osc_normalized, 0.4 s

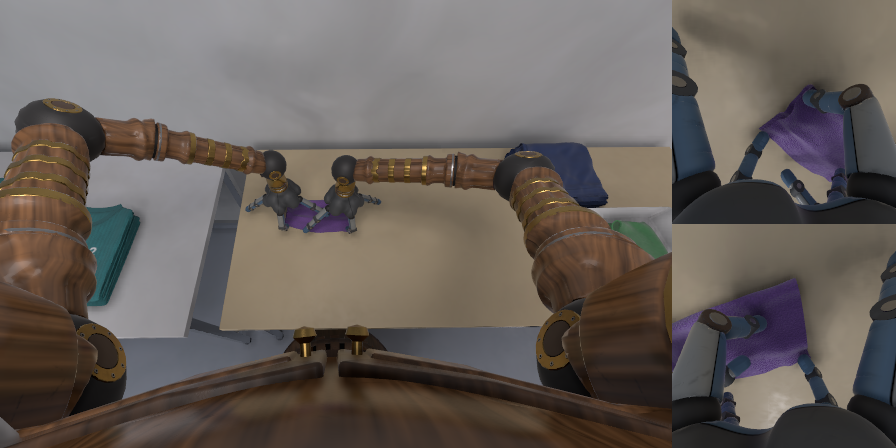R 594 -44 818, 1 0 -100, -93 -38 -1, 72, tips 0 -47 179, 146 0 158, 0 45 178, -146 0 157. L 617 162 818, 1 0 -100, 99 -10 1, 79, tips 0 50 179, 146 0 158, 0 -48 178, -146 0 158. Base. Camera 108 -1 1701, 46 -2 -89, -3 -100 0

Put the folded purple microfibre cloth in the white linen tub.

[-0.010, -0.003, 0.005, 0.000, 0.000, 0.000, 0.18, 0.000, 0.000, 0.000, 0.000, 0.000, 0.000, 0.001, 0.007, 0.003, 0.000, 0.000, 0.000, -0.011, 0.001, 0.008, 0.000, 0.000, 0.000, 0.20, 0.000, 0.000, 0.000, 0.000, 0.000, 0.000, 0.000, 0.000, 0.000, 0.000, 0.000, 0.000, -0.428, -0.001, 0.000]
